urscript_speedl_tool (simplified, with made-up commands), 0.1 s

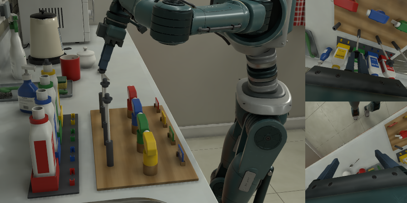R 6 251 1557, 0 100 0, -14 0 -99, 110. L -146 357 1147, -33 94 -8, 25 0 -97, 11. Base. Camera 569, 0 38 92, 100 0 0

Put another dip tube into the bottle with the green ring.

right: speedl(in_tool([0.000, 0.000, 0.000, 0.00, 0.00, 0.00]), a=5)
right: rq_move(0)
left: speedl(in_tool([-0.040, 0.000, -0.108, 0.00, 0.00, 0.00]), a=5)
left: rq_move(236)
set_base([0.000, 0.000, 0.00])
